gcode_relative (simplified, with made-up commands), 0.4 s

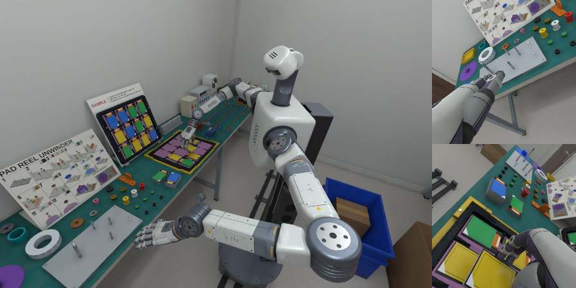R 460 -336 64, 3 0 -100, 53 85 2, 54, tips 14 6 124, 24 75 126, 7 75 125, -10 43 56, -22 42 51. L 460 399 172, 0 0 -100, -97 26 -1, 29, tips 56 -104 74, 27 -144 97, 4 -153 102, -18 -145 97, -40 -124 84. Base. Camera 347 797 854, -5 -83 -55, -100 2 6

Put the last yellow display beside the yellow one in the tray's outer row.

T1 G91 G1 X-46.0 Y-27.1 Z-15.8 A0.1 B-0.3 C3.1 S39.1
T2 G91 G1 X0.0 Y0.0 Z0.0 A0.0 B0.0 C0.0 S28.7
